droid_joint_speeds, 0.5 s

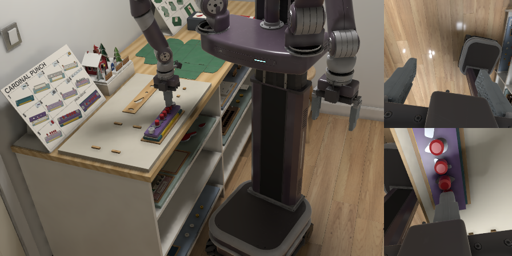R joints 39 39 50 111 0 -20 -54, 215 -315 88, 0 0 -100, 25 -97 1, 0. L joints 38 19 18 100 0 42 -38, 362 426 339, 0 0 -100, 0 -100 0, 94. Torso joints 861. Base. Camera 1393 782 1048, -63 -53 -56, -60 80 -7

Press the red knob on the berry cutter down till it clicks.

[0.00, -0.43, -0.11, 0.38, 0.00, 0.16, -0.01, 0.53, 0.01, 0.00, 0.00, 0.00, 0.00, -0.01, -0.01, 0.00, 0.002, 0.000, 0.000, 0.000]
